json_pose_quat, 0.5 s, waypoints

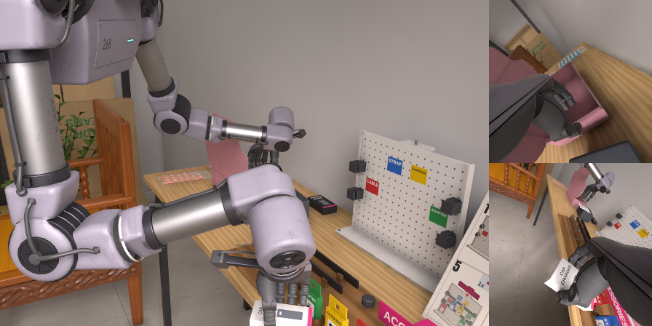R 350 -171 140, 0 0 -100, 9 100 0, 47, tips 16 14 124, 23 75 126, 5 75 125, -13 75 122, -33 71 109. L 343 592 109, 0 0 -100, 49 -87 0, 35, tips 15 -22 124, 23 -71 125, 5 -71 125, -13 -72 122, -33 -72 109. Base. Camera 333 -766 588, -5 95 -31, 100 5 0
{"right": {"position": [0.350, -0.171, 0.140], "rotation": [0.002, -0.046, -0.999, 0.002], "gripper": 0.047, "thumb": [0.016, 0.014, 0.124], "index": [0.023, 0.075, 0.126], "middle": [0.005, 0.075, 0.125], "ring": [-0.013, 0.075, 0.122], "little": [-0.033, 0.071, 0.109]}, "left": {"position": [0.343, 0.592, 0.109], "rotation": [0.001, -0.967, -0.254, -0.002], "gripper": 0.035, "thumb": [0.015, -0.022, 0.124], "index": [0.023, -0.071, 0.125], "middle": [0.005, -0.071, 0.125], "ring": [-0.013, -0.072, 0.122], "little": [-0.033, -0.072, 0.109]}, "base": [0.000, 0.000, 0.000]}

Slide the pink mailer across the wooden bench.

{"right": {"gripper": 0.032, "thumb": [0.016, 0.029, 0.122], "index": [0.022, 0.066, 0.124], "middle": [0.005, 0.070, 0.123], "ring": [-0.013, 0.073, 0.122], "little": [-0.033, 0.070, 0.109]}, "left": {"position": [0.339, 0.591, 0.071], "rotation": [0.002, -0.967, -0.253, -0.002], "gripper": 0.034, "index": [0.023, -0.072, 0.126], "ring": [-0.013, -0.071, 0.122]}, "base": [0.000, -0.001, -0.001]}
